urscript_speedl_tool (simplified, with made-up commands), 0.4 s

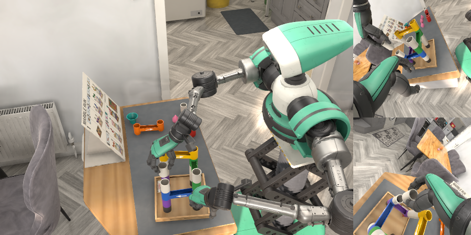R -84 950 848, 0 100 0, -98 0 -19, 26, tips 15 25 124, 24 66 125, 6 68 125, -10 43 56, -22 42 51. L 62 1007 707, 0 100 0, 51 0 -86, 46, tips 15 -16 124, 24 -77 125, 7 -77 125, -10 -40 66, -22 -39 60. Base. Camera 1942, -2 64 76, 100 4 0

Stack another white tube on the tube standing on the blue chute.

right: speedl(in_tool([0.001, 0.000, 0.007, 0.00, 0.00, 0.00]), a=5)
right: rq_move(225)
right: set_thumb([-0.001, -0.007, 0.004])
right: set_index([0.002, 0.004, 0.001])
right: set_middle([0.000, 0.008, 0.003])
right: set_ring([0.000, 0.000, 0.000])
right: set_little([0.000, 0.000, 0.000])
left: speedl(in_tool([0.000, 0.000, 0.000, 0.00, 0.00, 0.00]), a=5)
left: rq_move(131)
left: set_thumb([0.000, 0.000, 0.000])
left: set_index([0.000, 0.000, 0.000])
left: set_middle([0.000, 0.000, 0.000])
left: set_ring([0.000, 0.000, 0.000])
left: set_little([0.000, 0.000, 0.000])
set_base([0.000, 0.000, 0.000])
